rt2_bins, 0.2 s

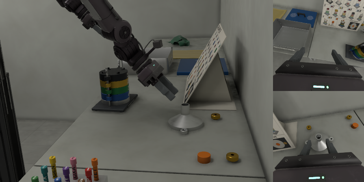R 583 -346 106, 66 -25 -71, -35 -94 0, 50. L 375 256 237, 70 -12 -70, -17 -99 0, 95. Base. Camera 402 -1350 438, 6 95 -30, 100 -8 -5

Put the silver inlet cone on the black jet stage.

0 132 125 121 126 124 128 139 128 128 128 128 128 128 36 128 128 128
